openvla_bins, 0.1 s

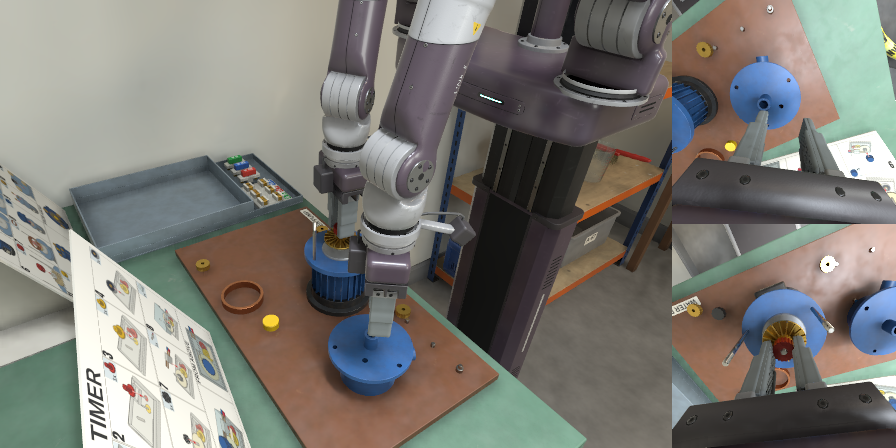R 9 1 815, -3 82 58, 42 53 -73, 25. L 58 119 641, -3 82 57, -8 57 -82, 40. Base. Camera 639, 3 -82 -57

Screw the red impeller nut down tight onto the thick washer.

128 128 128 128 128 128 0 128 128 128 128 128 128 108 128 128 128
